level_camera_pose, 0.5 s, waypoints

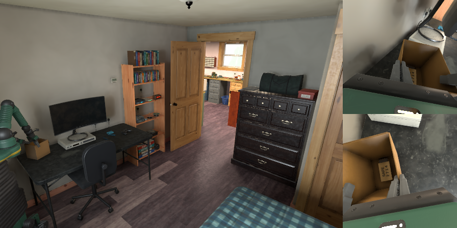R -1447 1031 1999, 9 95 31, 96 0 -29, 4. L -1584 1018 2048, 24 56 79, 96 0 -29, 4. Base. Camera 1185, 0 31 95, 100 -1 0
R138758750509595531596500471004 L104755762524556579596500471004 B500500500

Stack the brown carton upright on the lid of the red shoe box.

R140710755505594533599500485001 L104707763513556582599501484002
